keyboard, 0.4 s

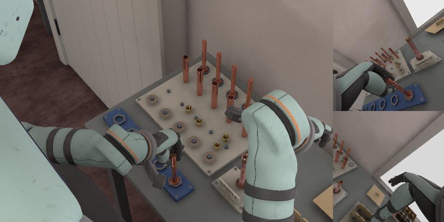R 190 730 488, 0 100 0, 80 0 60, 81, tips 13 -10 103, 18 89 104, 3 90 105. L -28 904 599, 13 99 6, -56 12 -82, 6, tips 12 -30 104, 20 -51 106, 5 -47 105. Base. Camera 998, -3 78 63, 100 4 0

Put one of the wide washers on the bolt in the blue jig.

L> a1 r27 z18 thumb 0 8 0 index -1 -8 -1 middle 0 -10 0
